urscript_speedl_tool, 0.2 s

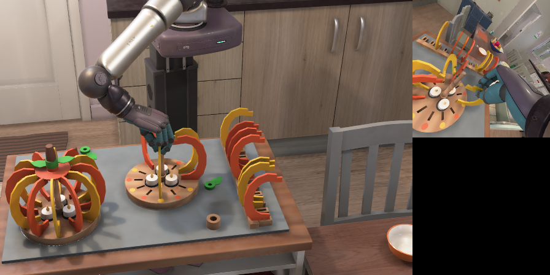R -112 888 1284, 14 99 -1, 99 -14 -4, 2, tips 15 41 124, 21 57 125, 4 59 127, -10 40 66, -22 39 59. Base. Camera 1076, 1 56 83, 100 -1 0

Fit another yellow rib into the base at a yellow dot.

speedl(in_tool([-0.002, -0.002, 0.031, 0.00, 0.00, 0.00]), a=5)
rq_move(255)
set_thumb([0.000, 0.000, 0.000])
set_index([0.000, 0.000, 0.000])
set_middle([0.000, 0.000, 0.000])
set_ring([0.000, 0.000, 0.000])
set_little([0.000, 0.000, 0.000])
set_base([0.000, 0.000, 0.00])
